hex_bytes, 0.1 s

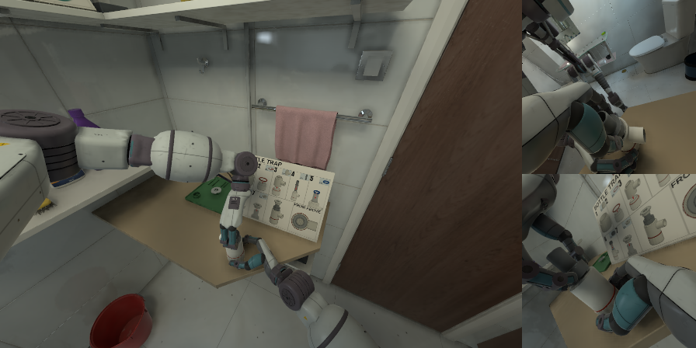R -93 633 378, -95 30 12, 13 -1 99, 58, tips 25 18 153, 31 96 155, 7 97 154. L -96 524 378, 0 100 -1, 11 1 99, 42, tips 30 -25 153, 33 -90 155, 8 -85 154. Base. Camera 658, 0 57 82, 100 0 0

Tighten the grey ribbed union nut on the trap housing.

800800800800800800A2E800800800800800800800800800800800800800800800C4C7EE7FD7FF800800800800800800800800800
